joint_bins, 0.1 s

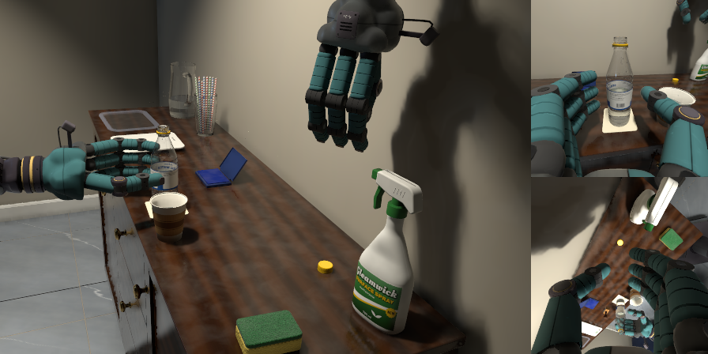R joints 26 60 41 55 -56 79 -157, 874 -376 307, 0 0 -100, -98 21 0, 40, tips 0 -35 232, 37 32 234, 0 33 235, -37 33 235. L joints 3 99 -48 55 -42 -92 126, 943 96 107, 60 -80 -1, -80 -60 1, 94, tips 0 62 232, 37 -59 234, 0 -60 235, -37 -60 234. Torso joints 283. Camera 42 -506 548, 87 30 -39, 35 -94 6

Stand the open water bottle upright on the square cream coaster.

128 128 128 128 128 128 128 51 128 128 128 128 128 128 128 128 128 128 128 128 129 124 127 136 125 121 125 127 128 128 128 128 128 128 128 128 128 128 128 128 128
